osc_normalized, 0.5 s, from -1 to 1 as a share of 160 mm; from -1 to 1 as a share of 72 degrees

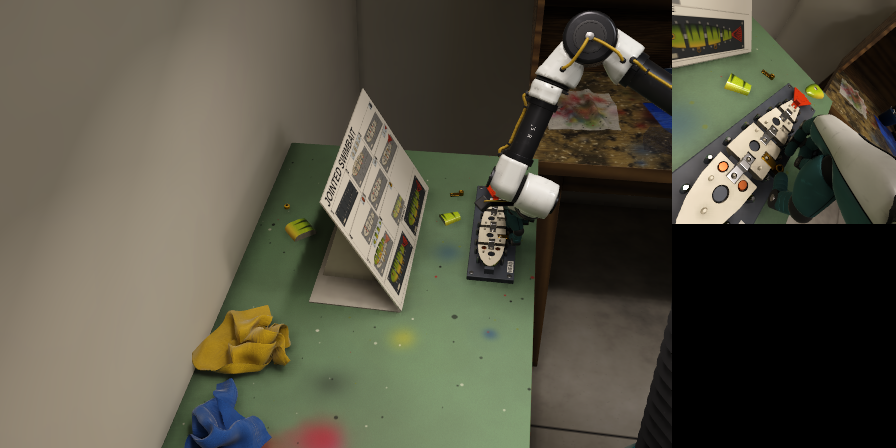R 326 -449 30, -2 -5 -100, -29 -96 5, 12, tips 18 29 107, 17 68 108, 7 44 74, -10 41 64, -21 39 59. Base. Camera 1070 803 1226, -21 -75 -63, -95 31 -5

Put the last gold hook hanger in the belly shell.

[-0.028, 0.010, 0.183, 0.000, 0.000, 0.000, 0.80, 0.000, 0.000, 0.000, 0.005, -0.014, 0.003, -0.006, 0.000, 0.005, 0.000, -0.011, 0.013, -0.004, -0.001, 0.006, 0.000, 0.000, 0.000]
